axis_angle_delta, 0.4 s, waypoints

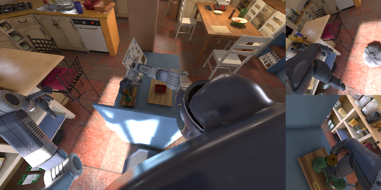R 564 -219 990, 0 0 -100, 15 99 0, 39, tips 15 20 124, 24 74 125, 6 74 126, -10 40 66, -21 39 60. L 545 189 1209, 0 0 -100, -100 0 0, 96, tips 15 12 123, 21 -106 124, 4 -106 125, -13 -107 122, -28 -104 102. Base. Head -36 56. Camera 92 -43 1662, 46 -33 -83, -58 -81 0

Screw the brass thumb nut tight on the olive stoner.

right position: 0.1 0.2 0.1; rotation: 0.03 -0.01 1.00 6.7; thumb: 0.0 0.0 0.0; index: 0.0 -0.1 0.0; middle: 0.0 0.0 0.0; ring: 0.0 0.0 0.0; little: 0.0 0.0 0.0
left position: 0.0 0.1 0.0; rotation: -0.96 -0.27 -0.06 0.1
base: 0.0 0.0 0.0
head: 0.1 0.0
